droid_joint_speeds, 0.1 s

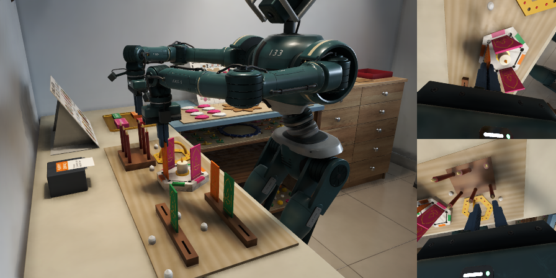R joints 92 52 -86 93 -89 96 -138, 492 -276 972, -1 0 -100, -1 -100 0, 25. L joints 89 11 -90 80 89 -90 -21, 483 -3 932, -1 1 -100, -100 1 1, 3. Torso joints 370. Base. Camera 754 944 1294, -39 -86 -34, -91 41 -1

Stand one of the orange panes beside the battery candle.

[0.00, 0.00, 0.00, 0.00, 0.00, 0.00, 0.00, 0.77, -0.08, 0.00, -0.04, 0.00, -0.07, 0.07, 0.00, 1.00, 0.000, 0.000, 0.000, 0.00]
